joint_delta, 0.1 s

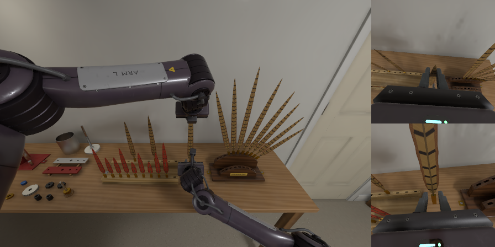R joints 37 20 -66 95 32 -64 -142, 635 -23 118, 87 0 -50, 0 -100 0, 26. L joints 125 6 -106 80 -71 -7 164, 643 -23 372, 71 0 -71, 0 -100 0, 16. Torso joints 696. Base. Head 0 31. Camera 146 0 650, 85 0 -53, 0 -100 0

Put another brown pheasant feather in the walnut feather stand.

R499500502500498500500481 L500500500500500500500496 B500500500
